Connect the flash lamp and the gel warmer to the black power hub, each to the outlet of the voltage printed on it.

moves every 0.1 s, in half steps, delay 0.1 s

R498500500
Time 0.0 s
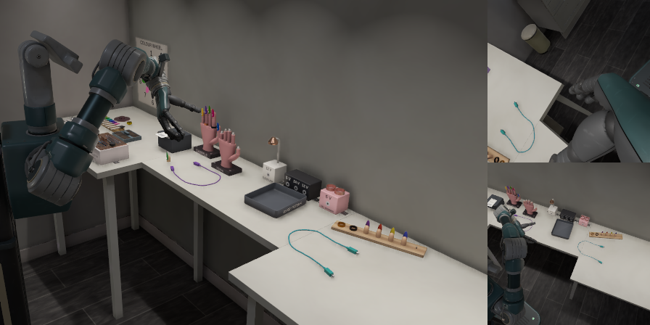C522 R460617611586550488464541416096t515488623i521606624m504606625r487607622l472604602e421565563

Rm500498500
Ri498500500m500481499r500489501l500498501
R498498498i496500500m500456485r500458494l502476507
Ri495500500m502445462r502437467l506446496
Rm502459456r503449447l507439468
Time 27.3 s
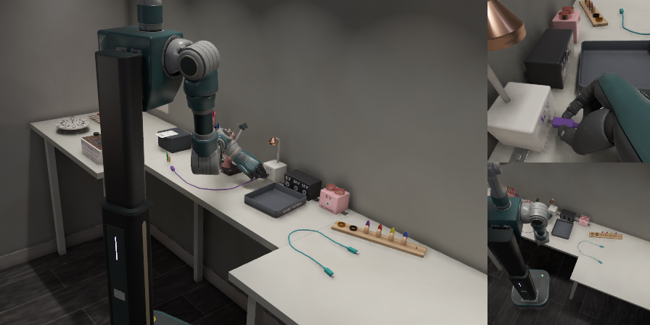C522 R526697695554576536556500417000t514537623i516559625m507545563r490543556l478542551e474653619

R513500518t505526488
hold
R510500514502500498500
hold
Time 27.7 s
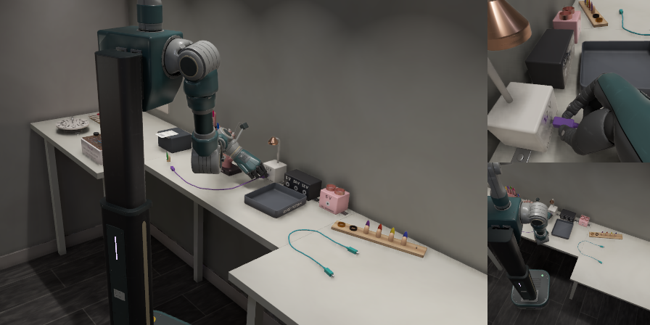C522 R527696696554576535555499417000t513538623i516559626m507545563r490543556l478542551e474652620

hold
R512500516
R513500518
R513500520
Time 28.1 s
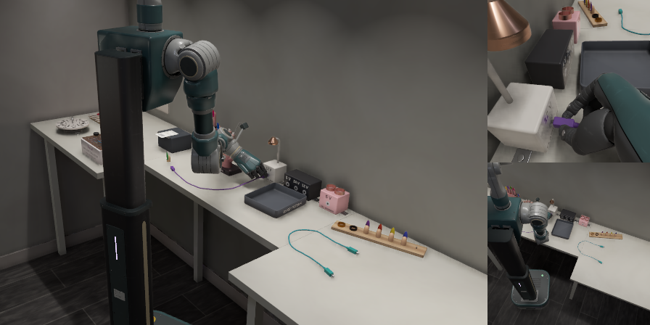C522 R527696696554576535555499416000t513538623i516559626m507545563r490543556l478542551e474652620

R515502521
hold
hold
hold
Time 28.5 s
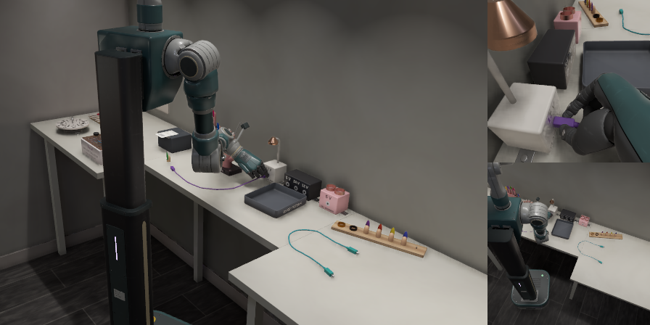C522 R528696697555576535555499416000t513539623i515560626m507545563r490543556l478542551e474652621

R510500516
R509498518
R511498520
hold
R511500520
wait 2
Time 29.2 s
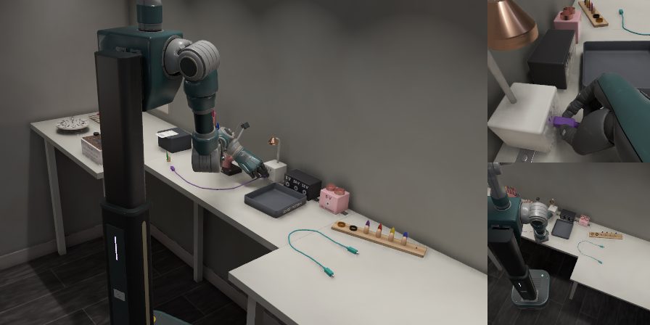C522 R528696697555576535555499416000t512539623i515560626m507545563r490543556l478542551e474652622

R506498513
R501498504
R496498499
R493498495
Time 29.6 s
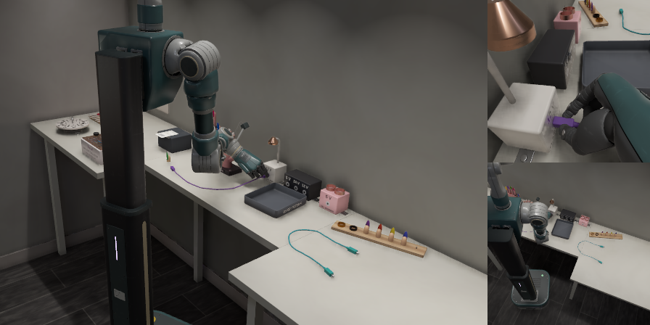C522 R528696697554576535555499416000t513539623i515560626m507545563r490543556l478542551e474652621

R493498495
R492498497
hold
hold
Rt501514495i503484494
